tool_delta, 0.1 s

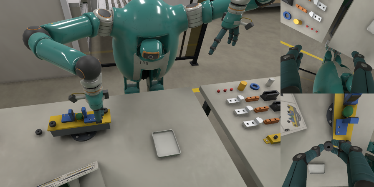R -147 544 420, -2 100 2, -23 -2 97, 15, tips 0 -15 144, 12 18 146, -12 16 145. L 369 396 703, 0 100 -1, -81 -1 -59, 126, tips 0 75 145, 12 -74 147, -12 -74 147. Base. Camera 1548, 1 70 71, 100 -2 0

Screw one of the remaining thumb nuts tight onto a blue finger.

R518529499498500493485t500525487i500477490m500480492 L500500500500500500500 B500500500
